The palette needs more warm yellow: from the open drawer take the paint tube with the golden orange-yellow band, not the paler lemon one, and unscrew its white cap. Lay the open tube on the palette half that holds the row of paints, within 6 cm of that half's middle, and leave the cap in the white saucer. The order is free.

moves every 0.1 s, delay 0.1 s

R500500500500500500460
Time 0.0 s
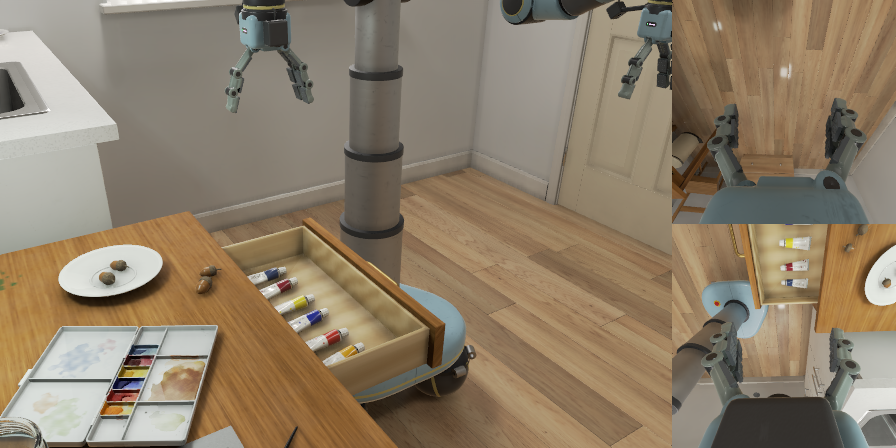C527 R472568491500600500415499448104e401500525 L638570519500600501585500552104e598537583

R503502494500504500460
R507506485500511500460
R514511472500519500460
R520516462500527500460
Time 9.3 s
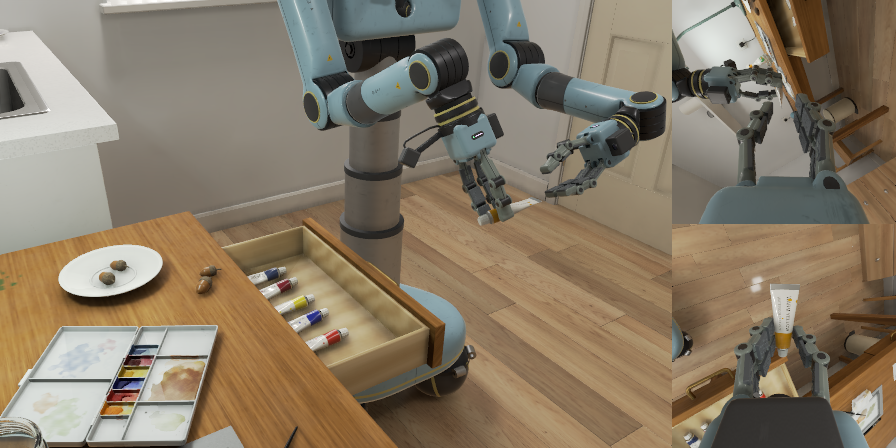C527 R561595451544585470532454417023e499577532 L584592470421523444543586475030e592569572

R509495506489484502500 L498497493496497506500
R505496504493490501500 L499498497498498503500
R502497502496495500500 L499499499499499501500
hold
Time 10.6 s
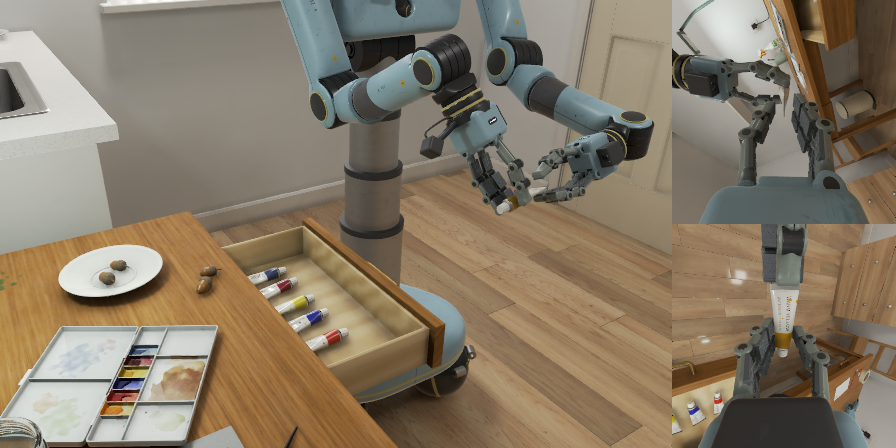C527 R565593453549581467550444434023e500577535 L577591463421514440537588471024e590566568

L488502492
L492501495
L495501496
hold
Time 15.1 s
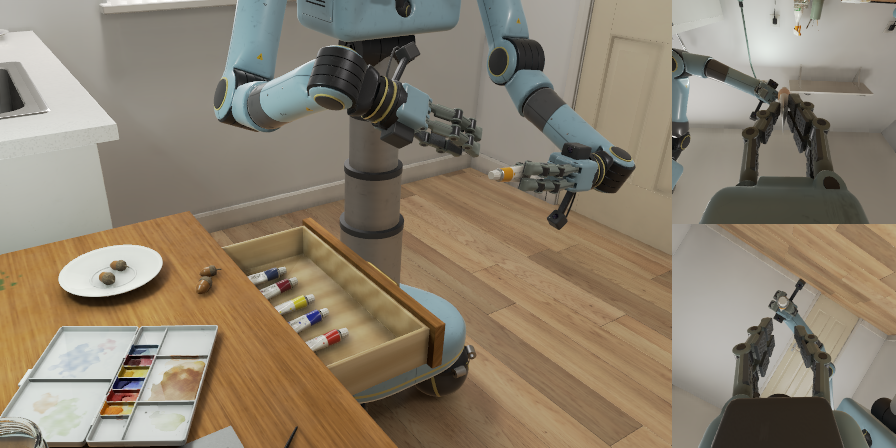C527 R547576465584548528451541577028e459572514 L573590474416481449553495415010e592567569

R501501503543513508500 L500498507485498496500
R502503503543512510500 L499499507486498496500
R503505502543511512500 L500499507486498496500
R504507502541510512500 L500499507486498496500
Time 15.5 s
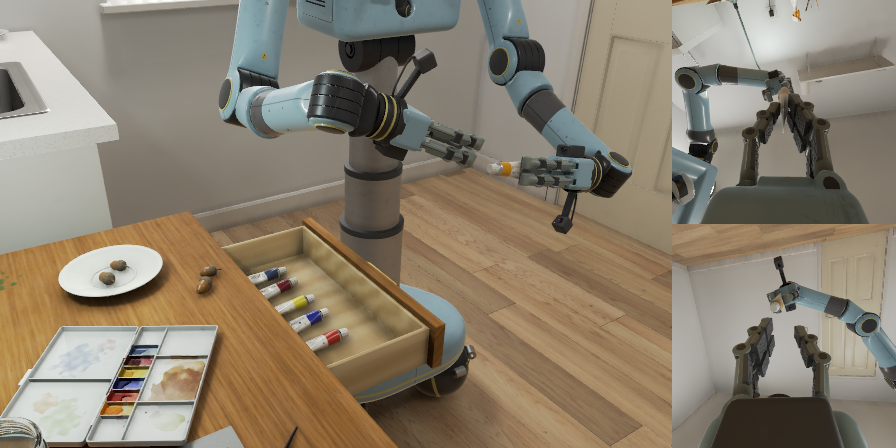C527 R548577466584537540466479592028e462572512 L573590477417475451555474421010e592567570

R505508501534508511500 L500498505488498497500
R506509500526505509500 L499498504490499498500
R505507499517503506500 L499499503493499499500
R504506499510502504500 L500499502497499499500
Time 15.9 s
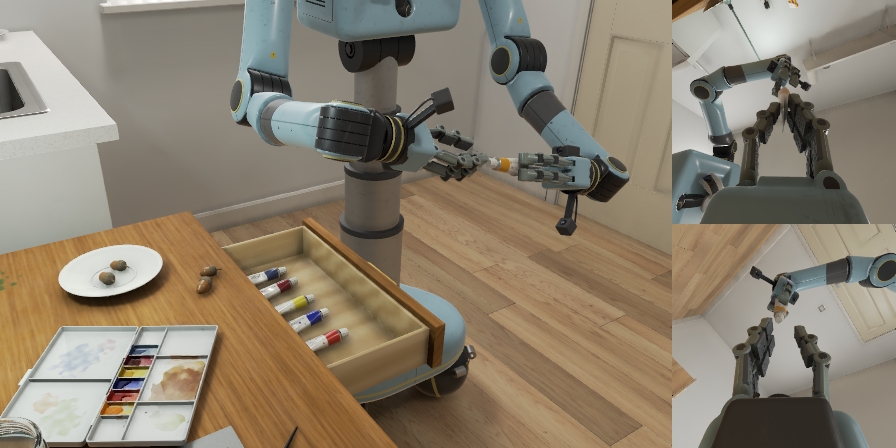C527 R550581466583530546478441578028e467571511 L573590479417471453556460427010e593566569

R502504500505501502500 L500499502499500499500
R501501500 L500499501
hold
hold
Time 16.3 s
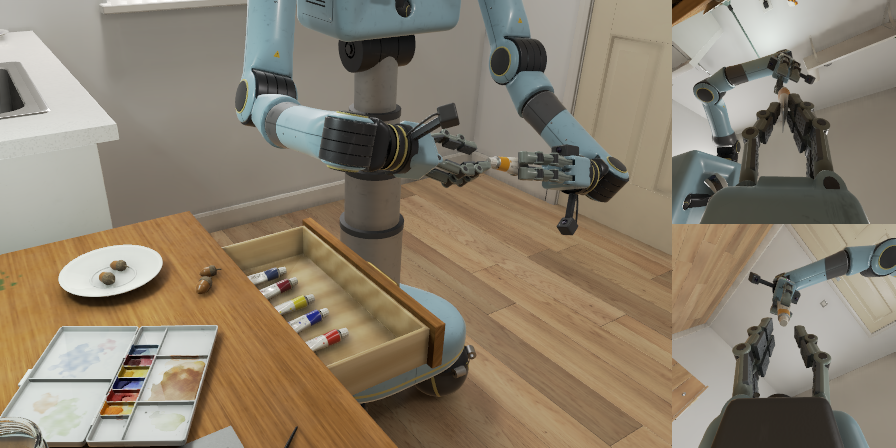C527 R551582466583529547480437575028e468571511 L573589479417471453555459427010e593566569

R500500501500500500500
hold
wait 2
R502500501500500500497
R506501503
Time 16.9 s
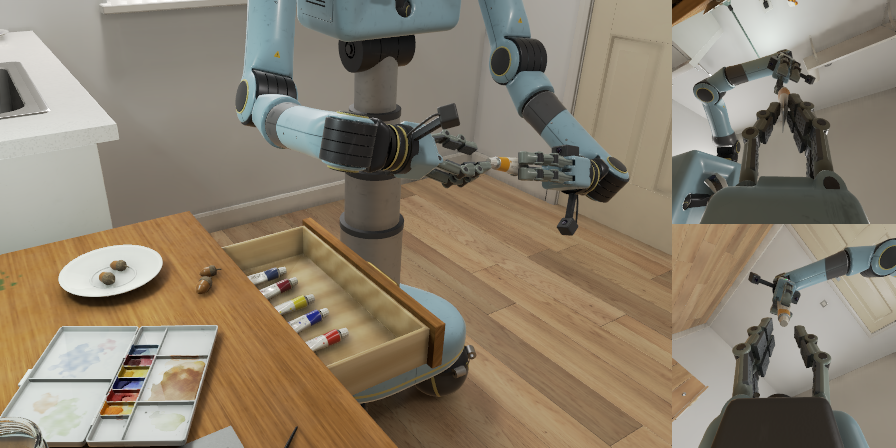C527 R551582466583529547480437575028e469571511 L573589479417471453555459427010e593566569

R512504506
R516506509
R513505507
R508502504
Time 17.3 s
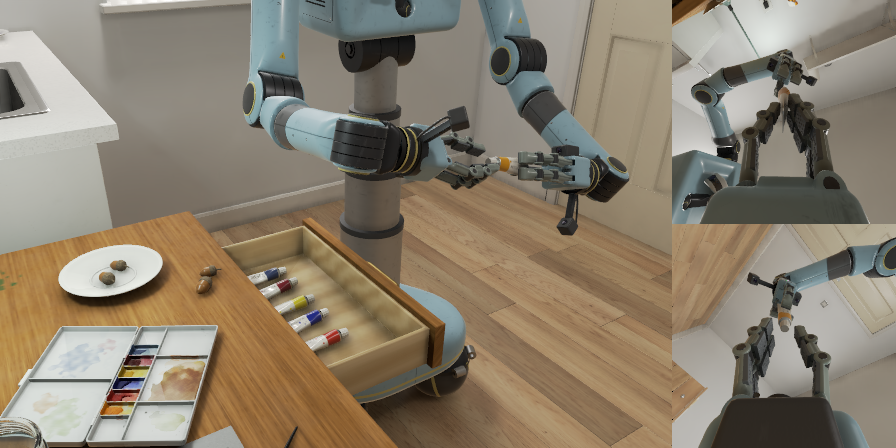C527 R556584469583529547480436575025e473573513 L573589479417471453555459427010e593566569

R504500502
R502500502
hold
hold
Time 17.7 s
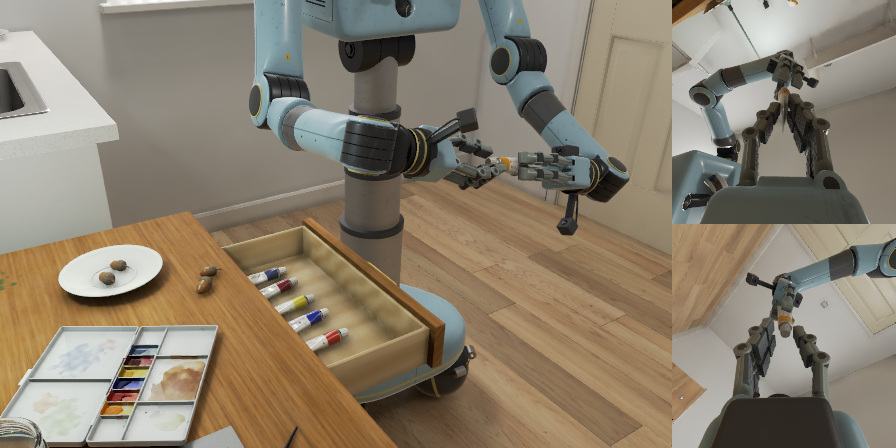C527 R558584470583529547480437575025e474573513 L573589479417471453555459427010e593566569

R500500500500500500475
hold
hold
hold
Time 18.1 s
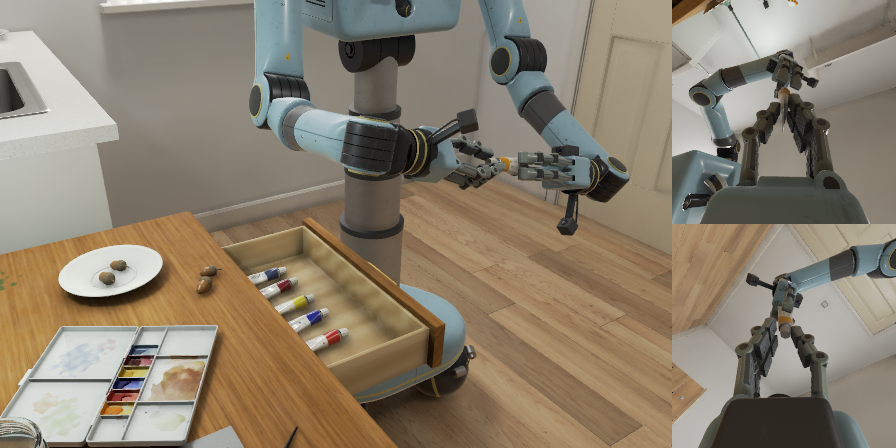C527 R558585469583529547480436575013e474573513 L573589479417471453555459427010e593566569

hold
hold
R500499501499500500500
R500499501496499498500 L500500500503501502500
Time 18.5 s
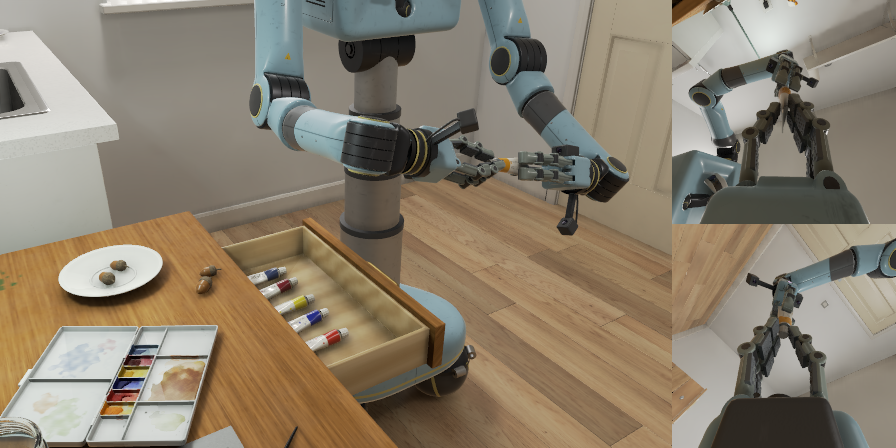C527 R558585469583529547480437575012e474573514 L573589479417471453555459427010e593566569

R500499501493498496500 L500500500506502504500
R500500500490496494500 L500500500510503506500
R500500500488495493500 L499499501513505507500
R500500500486495492500 L499499501514505508500
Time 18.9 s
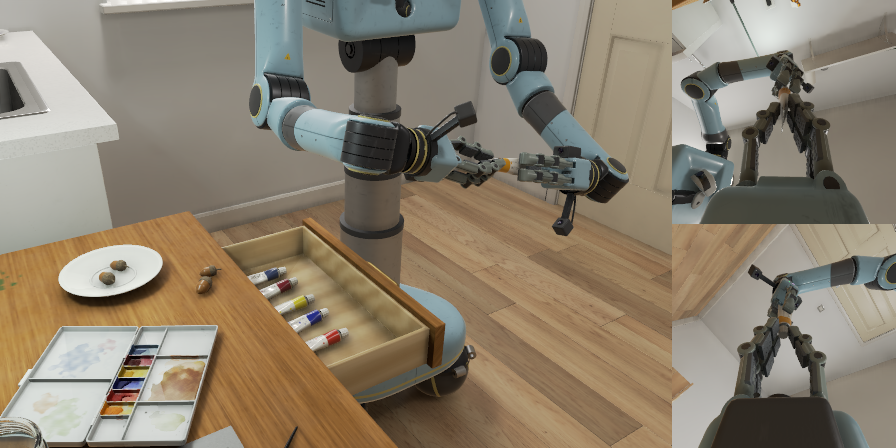C527 R558585470583529547472449581012e474573513 L573590479417471453555474420010e593566569

R500499501485495491500 L500499500515505509500
R500500501485495491500 L500499500515505509500
R500500500486495492500 L500499500513505508500
R500500500492497496500 L499500500508503505500
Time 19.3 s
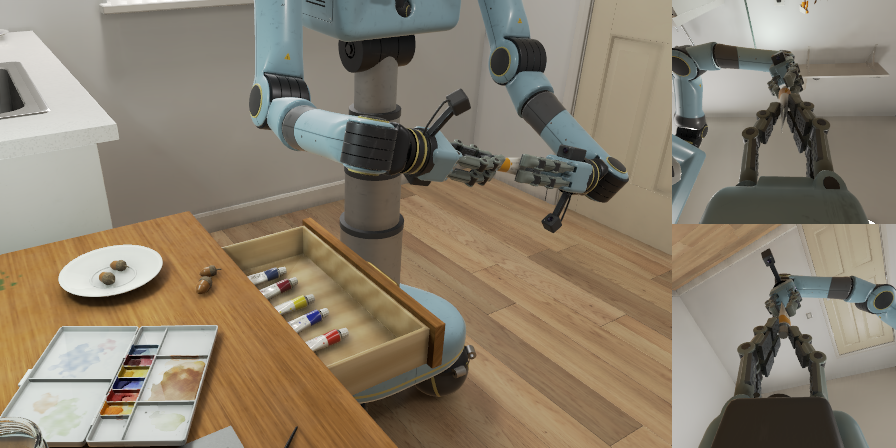C527 R558585470583529547460472587012e474573513 L573590479417471452550498414010e593566569

R500500500497499499500
hold
hold
R501499501489497494500 L500499500511504506500
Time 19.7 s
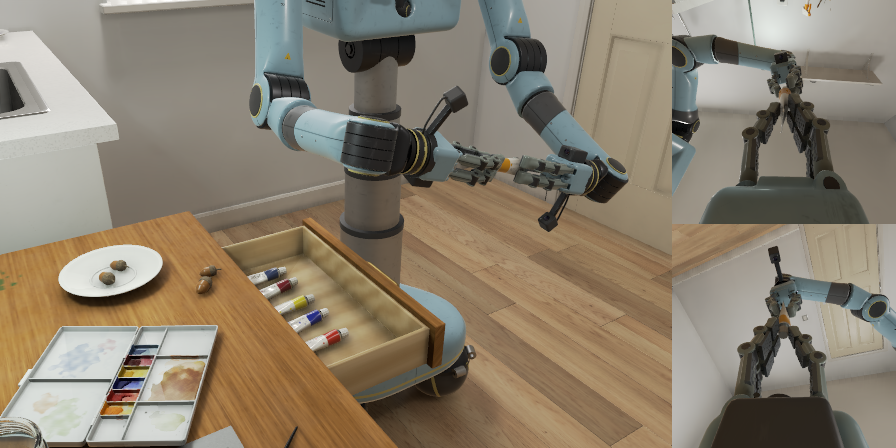C527 R558585469583529547459474588012e474573513 L573590479417471452550501413010e593566569

R500499501477492487500 L500499500523509513500
R500500501466488480500 L499499501534512520500
R500500500459486476500 L499499500541514524500
R500500500455485474500 L499499500545516526500
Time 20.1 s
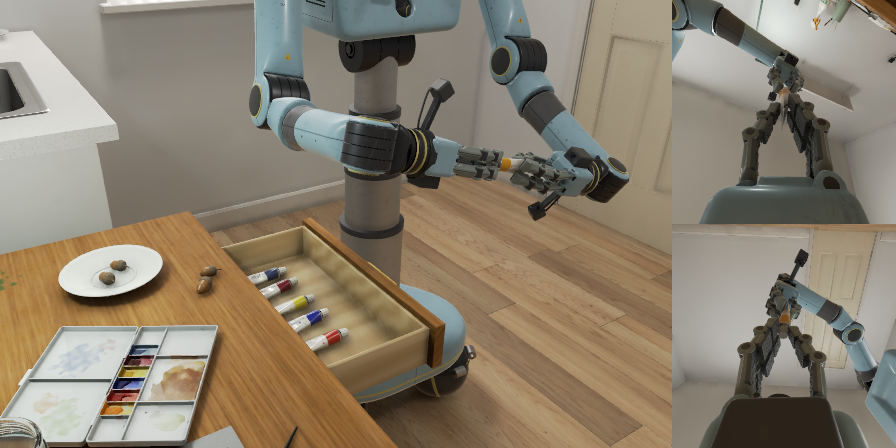C527 R558585470583529547446526580012e474573513 L573590479417471452529551419010e592567569

R500499500454484474500 L500499500545516527500
R500500500454484474500 L500500500545516527500
R500500501454485474500 L500500501546516526500
R500499501454485474500 L500499500546517526500
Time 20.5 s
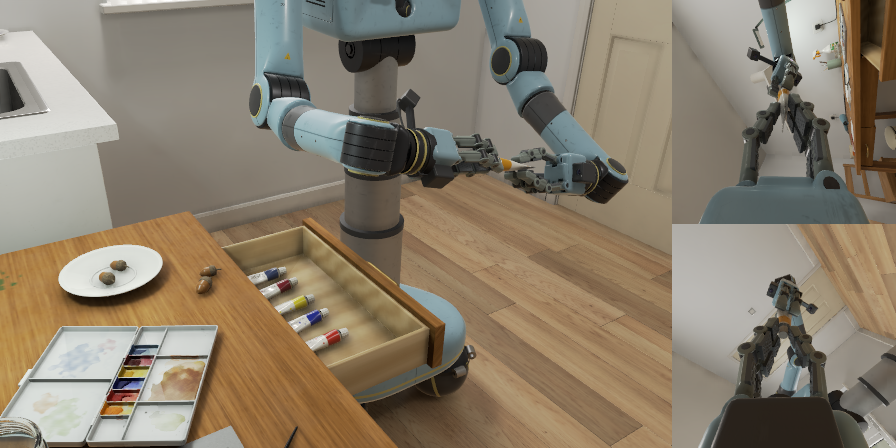C527 R558584469583529547455585528012e474573513 L573590479417471453485594468010e593566569

R500499500454484474500 L499499500545516526500
R500500499454484474500 L499499500545516527500
R500500500455484474500 L499499501546516527500
R500499501454485474500 L499499501545516526500
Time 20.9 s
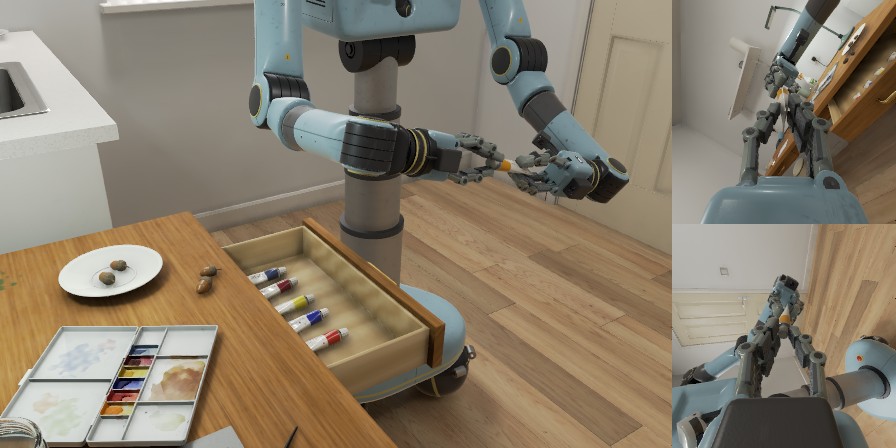C527 R558584469583529548491591460012e474573513 L573590479417471453451579538010e593566569

R500499500454485474500 L500499500545516526500
R500500500454485474500 L500500500546516527500
R500500500455485474500 L500499500546516527500
R499500500454485474500 L499499501545516526500
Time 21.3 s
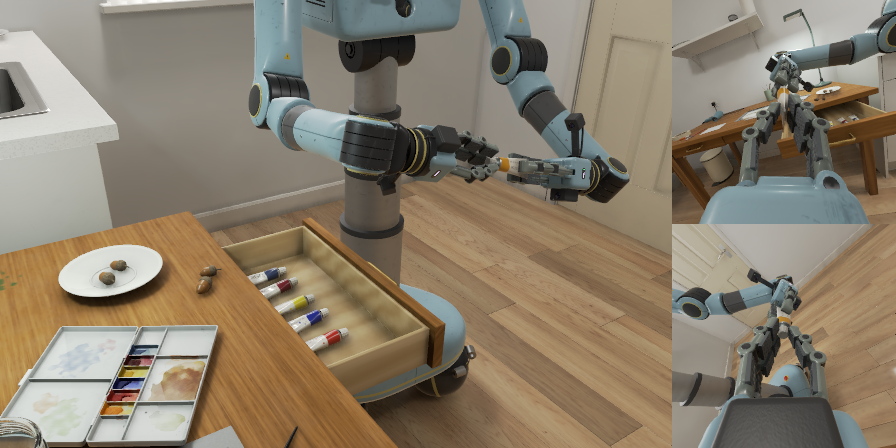C527 R557584469583529547533542416012e474573513 L573590479417471453447515584010e593566569

R499499500454485474500 L499499500545516526500
R500500500454484474500 L499500500545516527500
R500500499454484473500 L500500500546516527500
R500499499455485473500 L500499501546516526500
